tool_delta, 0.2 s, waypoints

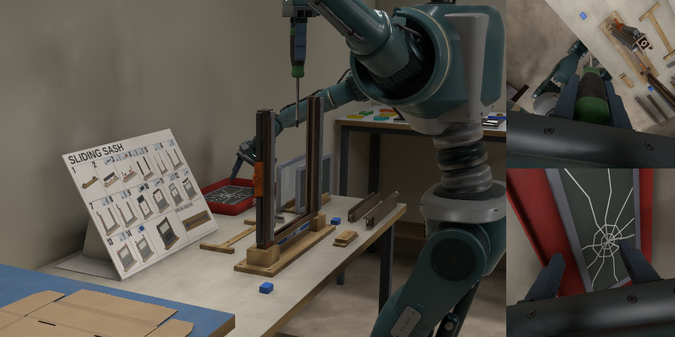R -27 496 2068, -41 89 21, -79 -46 39, 70. L 91 72 1417, 0 100 0, -15 0 99, 29. Base. Camera 558, 0 21 98, 100 0 0

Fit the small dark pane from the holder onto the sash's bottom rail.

R499504488500500500500 L500500500500500500471 B500500500
